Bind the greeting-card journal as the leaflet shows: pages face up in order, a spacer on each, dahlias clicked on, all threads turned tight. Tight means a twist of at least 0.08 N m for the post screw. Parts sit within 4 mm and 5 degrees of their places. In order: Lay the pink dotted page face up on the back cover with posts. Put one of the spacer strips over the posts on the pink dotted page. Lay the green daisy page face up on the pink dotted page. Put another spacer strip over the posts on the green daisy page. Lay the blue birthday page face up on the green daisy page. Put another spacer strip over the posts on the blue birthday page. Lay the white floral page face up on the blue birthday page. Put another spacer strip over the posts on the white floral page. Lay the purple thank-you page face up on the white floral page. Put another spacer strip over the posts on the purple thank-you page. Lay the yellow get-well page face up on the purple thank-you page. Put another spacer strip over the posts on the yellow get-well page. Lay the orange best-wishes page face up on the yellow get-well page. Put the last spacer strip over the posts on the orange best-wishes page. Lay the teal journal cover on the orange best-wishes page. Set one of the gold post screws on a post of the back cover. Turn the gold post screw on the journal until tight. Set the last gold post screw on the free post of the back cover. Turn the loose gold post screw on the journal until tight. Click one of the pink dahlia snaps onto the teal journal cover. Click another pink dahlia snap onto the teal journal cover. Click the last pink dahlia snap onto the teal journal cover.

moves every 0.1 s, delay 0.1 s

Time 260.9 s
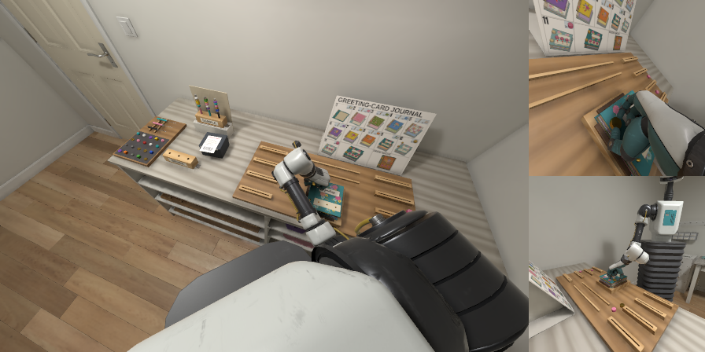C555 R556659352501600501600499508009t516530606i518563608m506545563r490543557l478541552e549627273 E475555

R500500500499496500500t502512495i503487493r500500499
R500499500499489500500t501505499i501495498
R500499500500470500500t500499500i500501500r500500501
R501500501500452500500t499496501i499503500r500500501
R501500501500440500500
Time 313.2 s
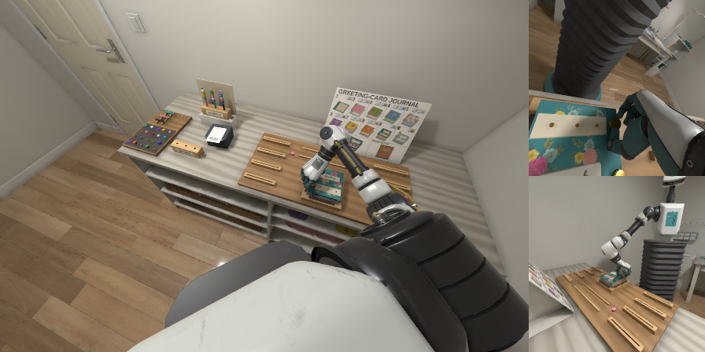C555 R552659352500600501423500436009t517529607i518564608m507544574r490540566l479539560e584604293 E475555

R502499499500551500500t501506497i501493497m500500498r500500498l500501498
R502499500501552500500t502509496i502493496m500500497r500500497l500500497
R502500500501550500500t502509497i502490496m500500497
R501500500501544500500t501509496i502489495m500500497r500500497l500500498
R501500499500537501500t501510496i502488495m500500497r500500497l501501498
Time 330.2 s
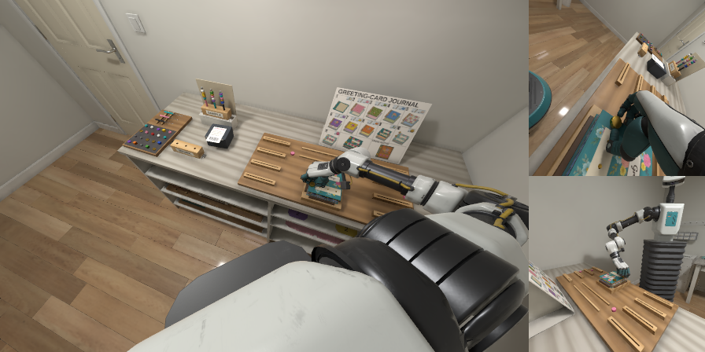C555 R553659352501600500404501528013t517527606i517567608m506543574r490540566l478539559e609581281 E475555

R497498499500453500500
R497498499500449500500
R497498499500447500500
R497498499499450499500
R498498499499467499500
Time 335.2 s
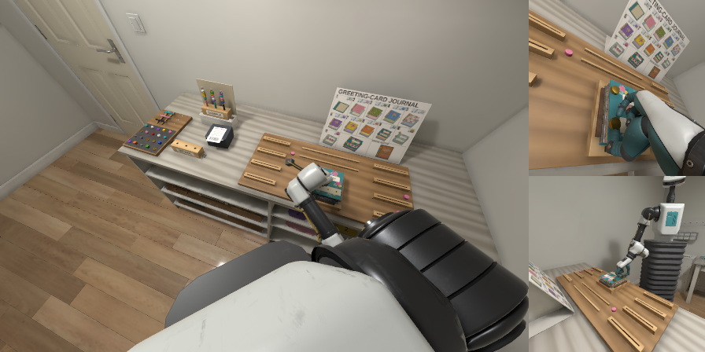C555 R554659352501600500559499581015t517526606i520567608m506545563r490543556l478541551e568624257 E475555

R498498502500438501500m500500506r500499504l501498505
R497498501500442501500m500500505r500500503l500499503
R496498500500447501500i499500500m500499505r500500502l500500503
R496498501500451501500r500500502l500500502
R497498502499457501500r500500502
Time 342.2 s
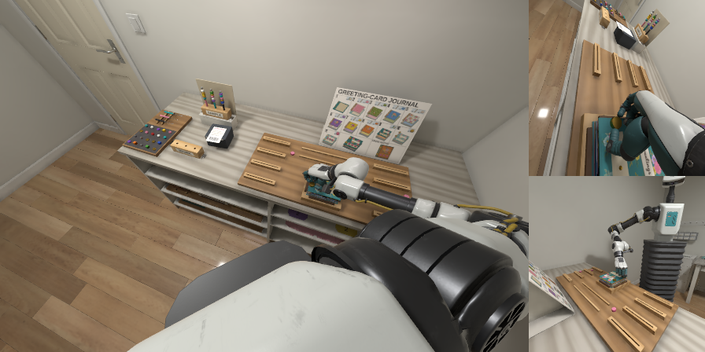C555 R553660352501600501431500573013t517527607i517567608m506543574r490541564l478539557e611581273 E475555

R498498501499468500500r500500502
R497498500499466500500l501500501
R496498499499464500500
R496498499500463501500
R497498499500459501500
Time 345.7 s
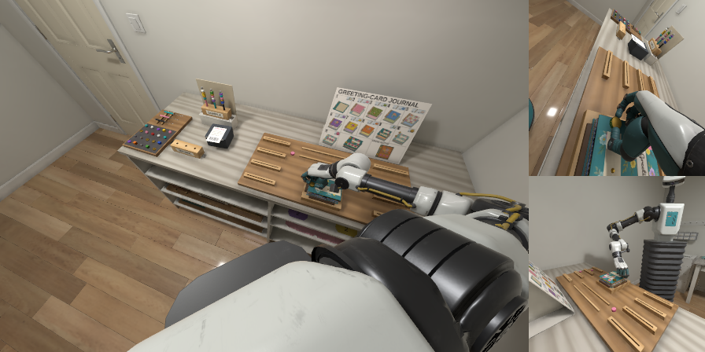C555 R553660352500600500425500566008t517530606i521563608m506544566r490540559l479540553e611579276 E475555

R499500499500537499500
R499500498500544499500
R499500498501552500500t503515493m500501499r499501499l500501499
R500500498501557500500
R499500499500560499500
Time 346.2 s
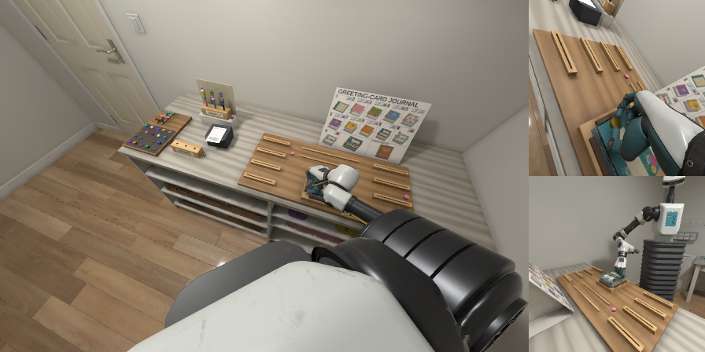C555 R553660352500600500484500599008t517530607i521563608m506544564r490542557l478541551e602598261 E475555

R499500499500561499500m500501499r500502499
R498501499499562499500
R498501499499563499500
R498501499499563499500
R497501499500563499500
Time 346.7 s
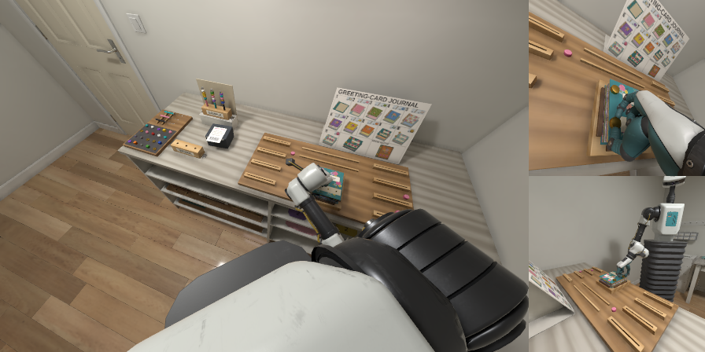C555 R554660351500600500575500566009t517530607i521563608m506545562r490543556l478542551e564625258 E475555

R497500499500558499500
R498500500499538499500t504515493
hold
hold
hold
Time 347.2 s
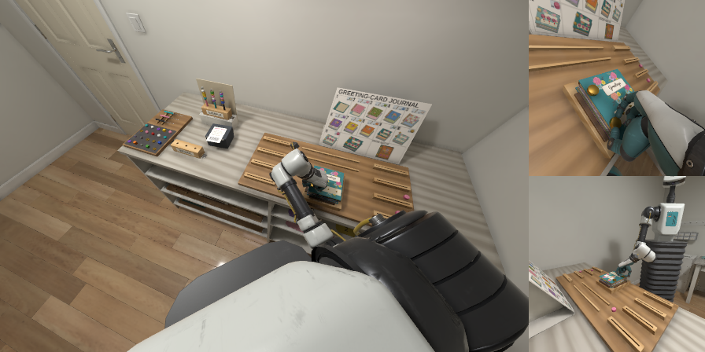C555 R554660351501600501600499508009t517530607i521563608m506545562r490543556l478542551e547628272 E475555

hold
R499499500500496500500t502507497i499492496
R500499500500489500500t500499500i500500501
R500499501500472500500t500497500i501502500
R500499501500455500500t500496500i501504500
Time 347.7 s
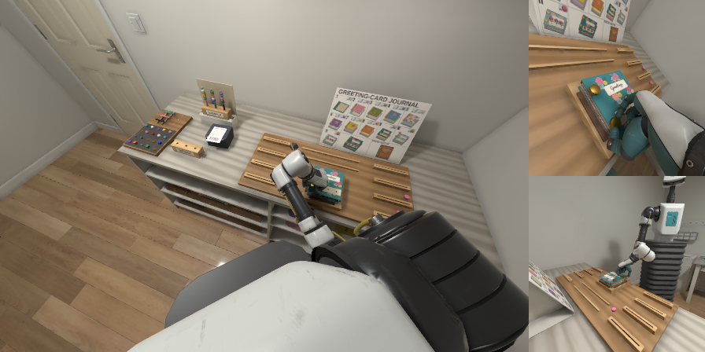C555 R554659351500600501599500517010t518529607i520563609m506545562r490543556l478542551e548628271 E475555

R500499500500444500500
R501498500500441499500t499499500
R501498500500440500500i498501500m500499504r500498504l500500502
R500498501500441500500t500501500m500498507r500499503l500499503
R498498501500441500500i498500500m500498507r500498507l501498506
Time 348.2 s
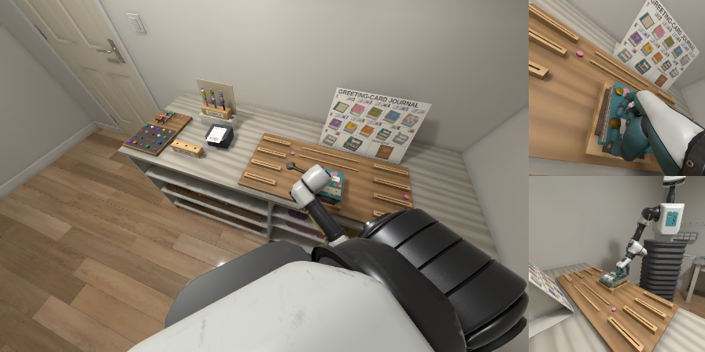C555 R554660352501600500548500588015t517526607i520567609m506544565r490542558l478541552e569624257 E475555

R497498502501441501500i498500499m500500506r500499504
R497498501500440501500m500500505r500500504l500500503
R497498501500443501500r500500502l500500502
R498498501500450501500m500500502r500500502
R498498502500459501500
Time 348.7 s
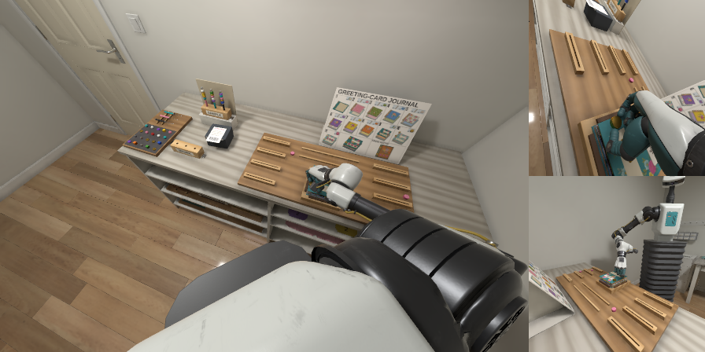C555 R553660352501600500456500590013t517527607i518567608m506543574r490541564l478540558e605595263 E475555

R498498502500465501500r500499501l500500501
R498498502500468500500r500499501
R499498501500468500500r500499501
R498498500500468500500r500500501
R498498500499468500500
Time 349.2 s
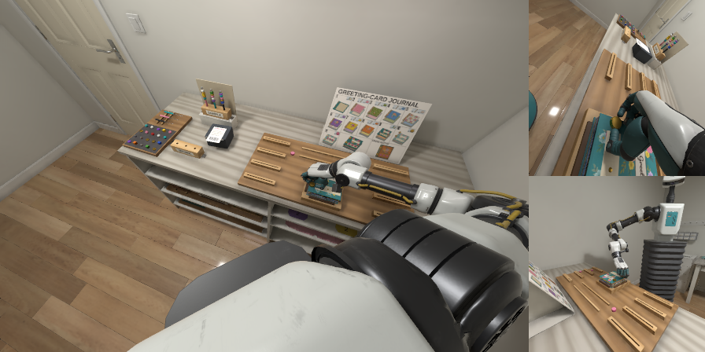C555 R553660352501600501414500552013t517527607i518567608m506543574r490540566l478540559e611578277 E475555

R497498500499464500500
R496498499499457500500
R495498499500459501500
R496498499500473501500
hold
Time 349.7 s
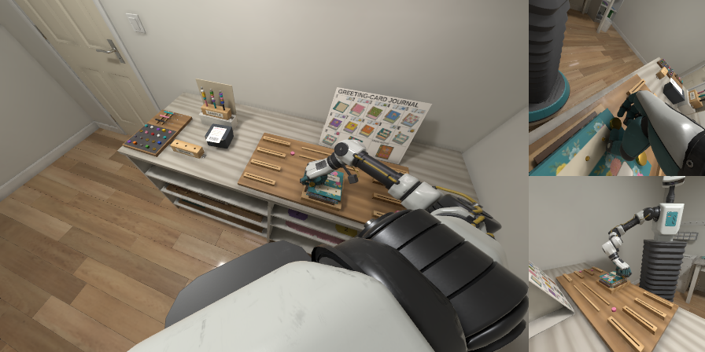C555 R552659352500600501400500494013t517527607i518567608m506543574r490540566l478540559e603590283 E475555

hold
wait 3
R500499500
hold
hold
hold
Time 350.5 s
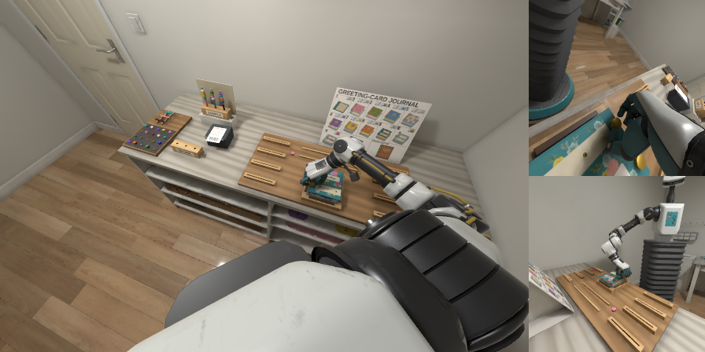C555 R553659352500600500401500489013t517527607i518567608m506543574r490540566l478540559e601592285 E475555

R499499500500508500500t500505499i500495500
R499500500500516500500
R500500500500526500500t500504500i500495500
R501499499500532499500t500500499i500498499
R501499499500534499500t501506497i501493496m500500498r500500498l501500499
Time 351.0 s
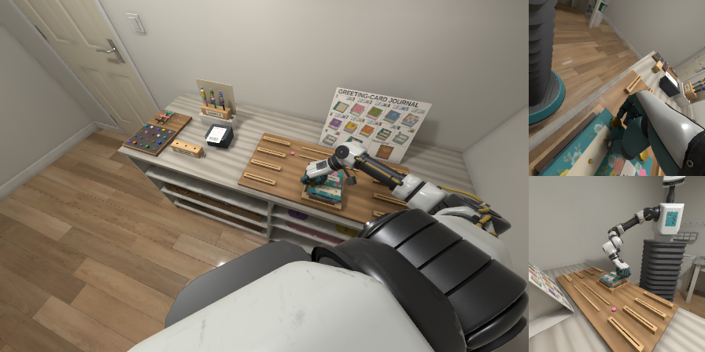C555 R553660352500600500401500513009t517530607i518564608m506543574r490540566l478540559e605588283 E475555

R500500499500534500500t502512494i502487493m500500497r500500497l501500497
R500500500500533500500t503513495i503486493m500500497
R500500500501533500500t503514494i503485493m500500497r500500497
R500500500501533500500t503515494m500500497r500500497l500500498
R500500499501533500500i502485492m500500497l500500498
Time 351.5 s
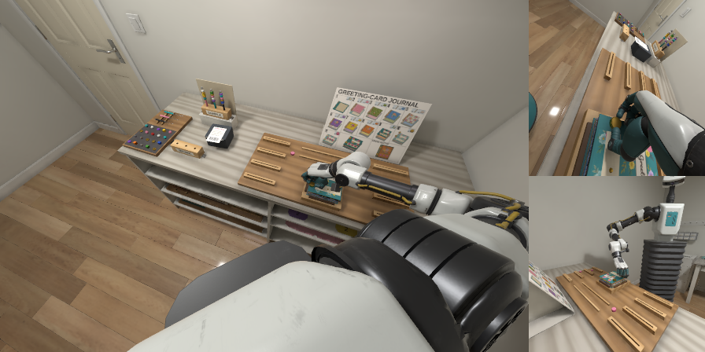C555 R553659352501600500422501563008t516530606i519564608m506543570r490540562l479540556e611579277 E475555

R500500499500533500500m500500497r500500497l500501498
R500500500500532500500
R500500500500526500500m500500497r500501497l500501498
R500501500500518500500
R499499500500494500500
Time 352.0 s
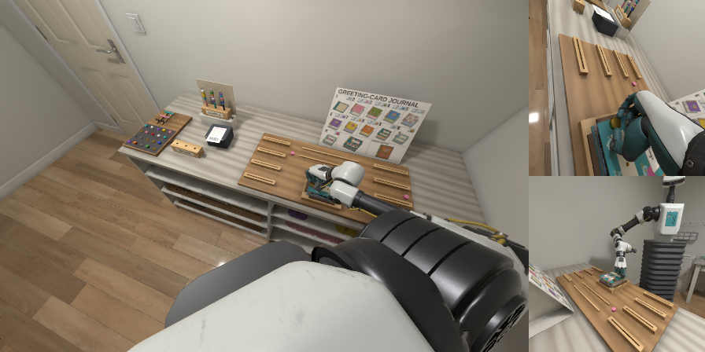C555 R553659352500600500459500591008t513530607i518563608m506544565r490541558l478541553e608590266 E475555

Rt508515492m500501498r500501498l500501498
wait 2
Ri502486493m500501499r499502499
Rt503510495i501491496r500501500
Rt501502499i501498499m500500501r500499500
Rt500498500i500502500m500499501
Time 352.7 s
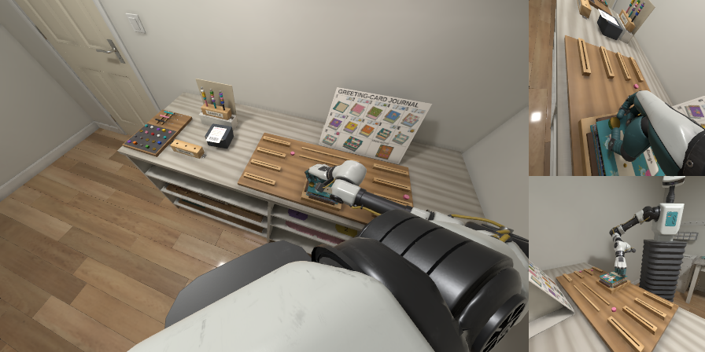C555 R553659352500600500451500587009t515530607i518563607m506545563r490542556l478542551e609588267 E475555

Rt500495501i500504500
Rt500493501i500506500m500499502r500500502l500499501
Rt500496499i499505500m500499505r500499504l500499503
Rt501499499m500500506r499501505l500499503
Rm500500506r500499506l501498505
R499495501t501500500m500500505l500500503
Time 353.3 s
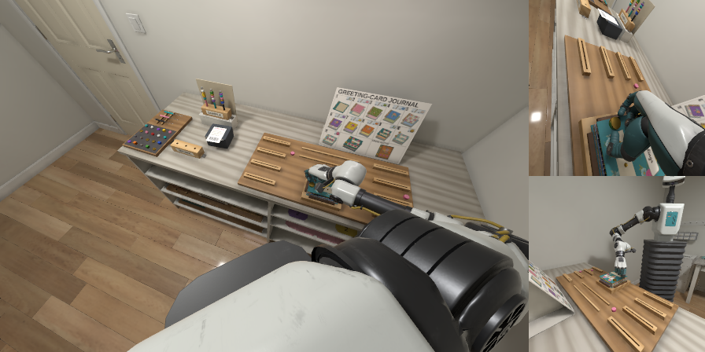C555 R553659352500600500452500588017t516524607i517569607m506543568r490541560l478541553e609588267 E475555

R500485501500501499500t501500500m500500504r500499504l500501503
R500476503501502500500l500500502
R498474509504505502500r500500502l501499503
R495477514507508504500m500500501l500500501e507453531
R496482519508511506500l500500501e501493506
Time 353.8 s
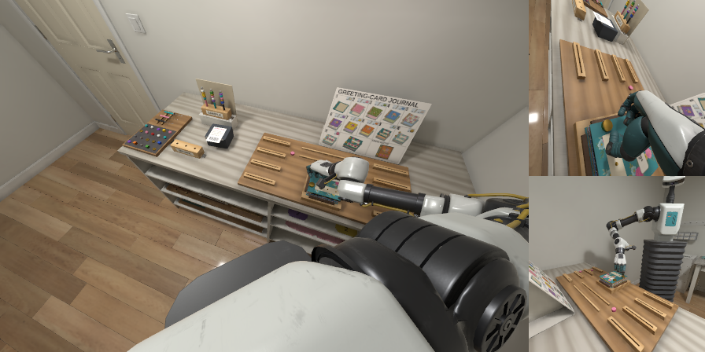C555 R554652354499600502454498589017t517524607i517570607m506544574r490540565l478540558e614572277 E475555

R497488520507511507500l500499501e494533481
R498493521506512507500l501499501e488556470
R498496521506511507500
R498496522506511506500
R498498527505513505500
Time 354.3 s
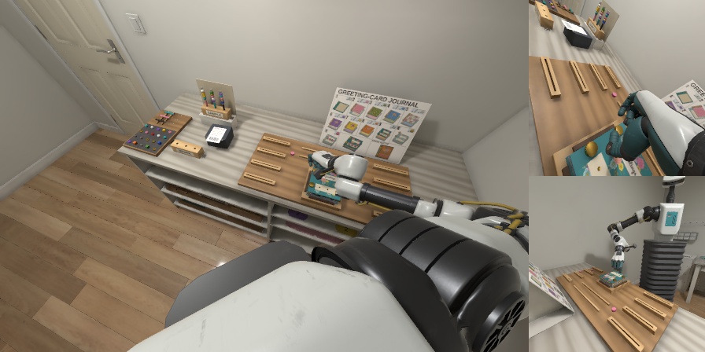C555 R552647364491599514472484595017t517524607i517570607m506544574r490540566l479539560e611582272 E475555

R495502535503516504500
R491506541502518504500
R488509546499518502500
R486512549496519499500
R483514552492519498500
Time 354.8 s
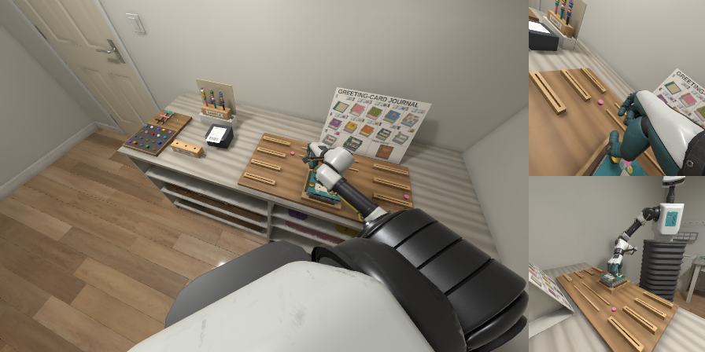C555 R551649380488597521498478598017t517524607i517570607m506544574r490540566l479539560e589610272 E475555

R481515551490519497500
R482515549489518496500
R484518543489516495500
R486521536490514495500
R489525528492511495500
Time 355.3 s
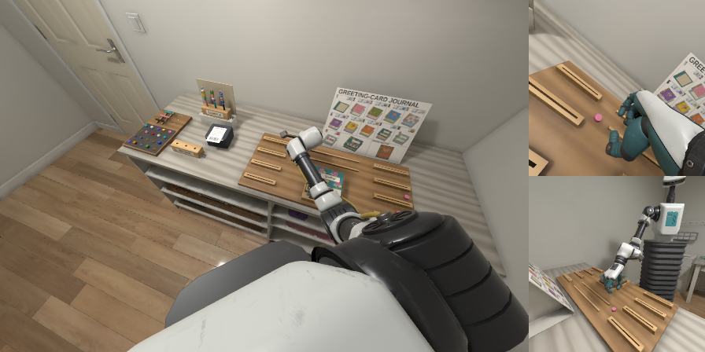C555 R544657403496600508526494596017t517524607i517570607m506544574r490540566l479539560e552618296 E475555

R494526515495507497500
R498524505
R502515499
R502505498
hold
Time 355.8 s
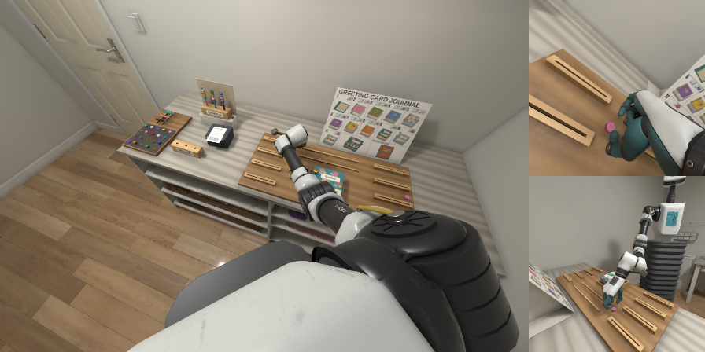C555 R541669410500600499535501593017t517524607i517570607m506544574r490540566l479539560e539611308 E475555

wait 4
R500497499
hold
hold
hold
R500505498
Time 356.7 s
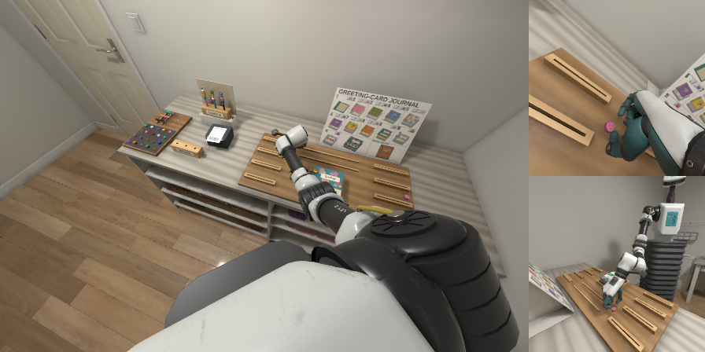C555 R541669411500600500536500593017t517524607i517570607m506544574r490540566l479539560e539611308 E475555

R500512498
R500516497
R500513498
R499507498
R499502499
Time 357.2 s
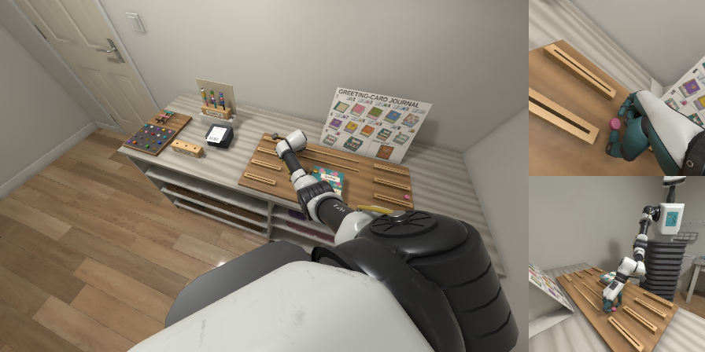C555 R542675410500600499536501593017t517524607i517570607m506544574r490540566l479539560e538611308 E475555

hold
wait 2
Rt501505500i501495501
hold
Ri500495500
Rt500502500i500494500
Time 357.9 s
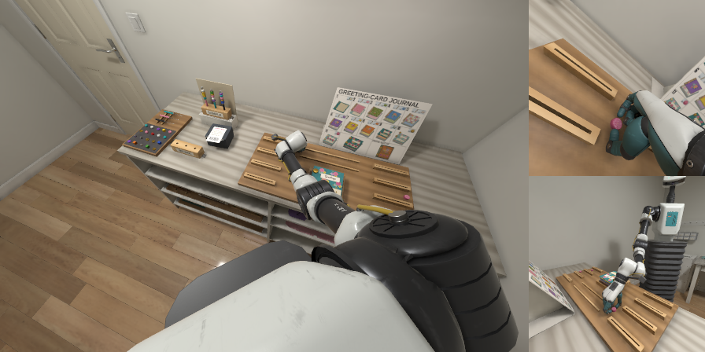C555 R542675410500600500536500593012t518528607i518566608m506544574r490540566l479539560e537610308 E475555

hold
Rt499499499i500498499
Rt500504497i501495496m500500498r500501498l500500498
R500496498t501509495i502492494m500500497r500500497
R500488498t501510496i502491495m500500497l501500497
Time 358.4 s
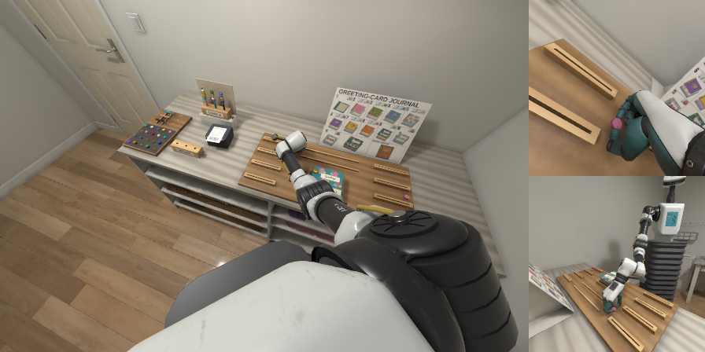C555 R542675410500600500536500593010t517528606i518562608m506544574r490540566l479539559e537610308 E475555

R500478498t501511496i502489495m500500497r500500497
R501470496m500500497r500500497l501501497
R503467491500502499500m500500497r500500497
R508466479500505499500i502488495m500500497r500500497l500500498
R513466466499509498500m500500497r500500497l500500498
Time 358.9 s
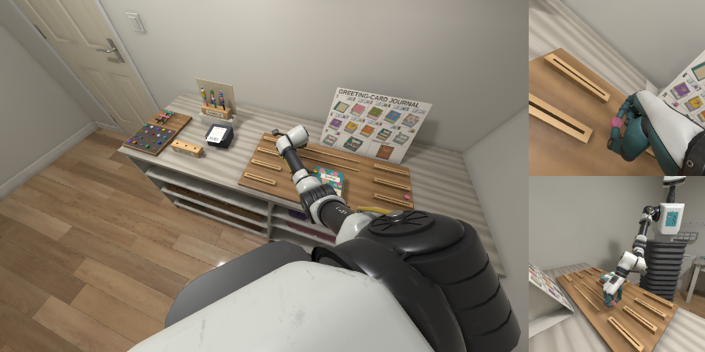C555 R542666409501600500536500593007t517531606i518562608m506544569r491540561l479540555e540613306 E475555

R518469453499512498500
R521472445499514498500m500500497r499501498l500501498
R522476441499514499500
R522479440499514499500
R521482439500514500500t502510495m500501498r500501499l500501499
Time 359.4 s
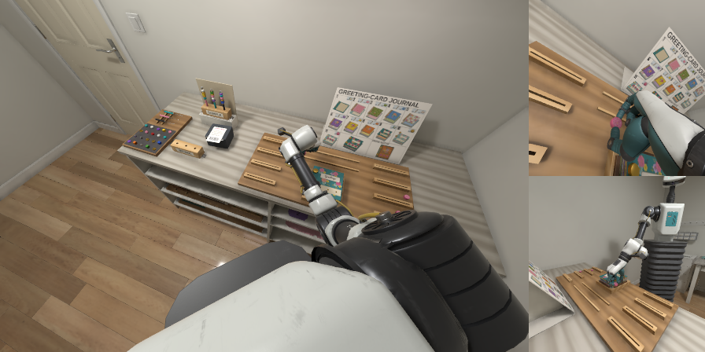C555 R550652388503600499553499585007t517531606i518562608m506544564r490541557l479541552e553621290 E475555

R520486438500514501500
R519491437500515501500
R518497440500514501500i502488494r500502499
R515507448500513501500
R511516459500510501500
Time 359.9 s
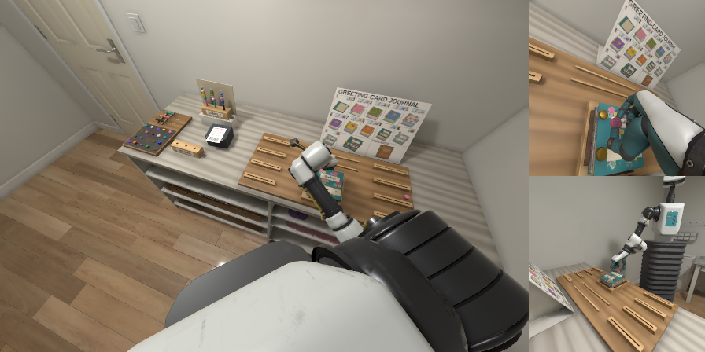C555 R559647359502600500571499570008t518531606i518562608m506545562r490542556l478542551e569622270 E475555

R506523476499506501500
R502524490
R499516499
hold
hold
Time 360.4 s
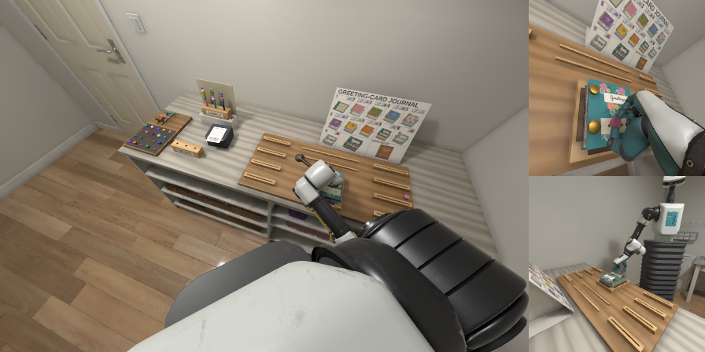C555 R562656348500600500577500564008t518531606i518562608m506545562r490543556l478542551e573622259 E475555

R499499500
hold
hold
hold
R498500501
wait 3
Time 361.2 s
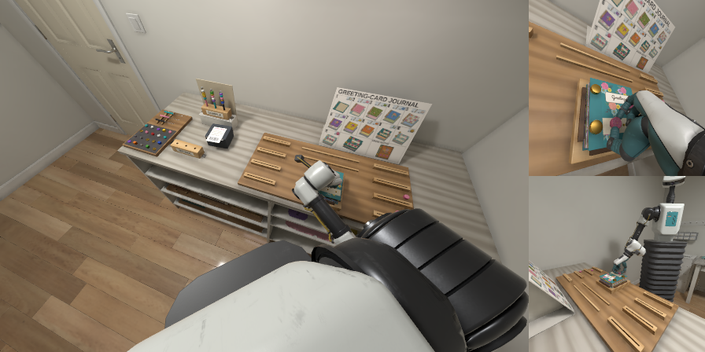C555 R562657349500600500577500564008t518531606i518562608m506545562r490543556l478542551e572622259 E475555

R499500500
R499502500
R499504500
R499504500
R499504500
R499504500501501500500
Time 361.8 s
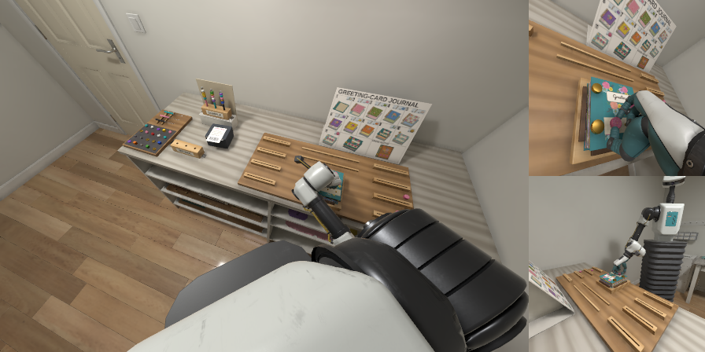C555 R562658349500600500577500564008t518531606i518562608m506545562r490543556l478542551e572622258 E475555

R499505500
R499505500
R499505500
R499506500
R499506500
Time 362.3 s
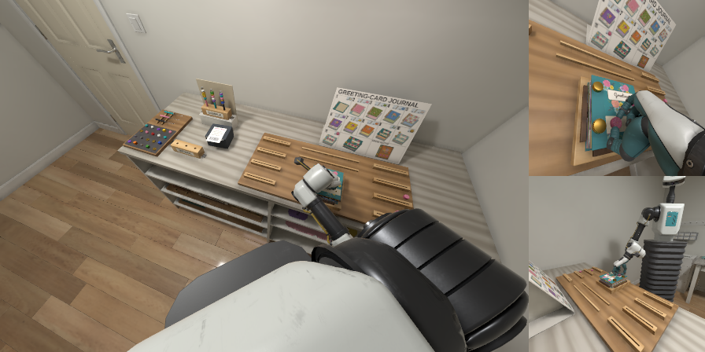C555 R562660349500600501578499563008t518531606i518562608m506545562r490543556l478542551e571623258 E475555

hold
hold
R499502500t500507497i502491495
R499499500t500502499i501496499
R499497500t500499500i500501500
R499496500t500496501i500503500
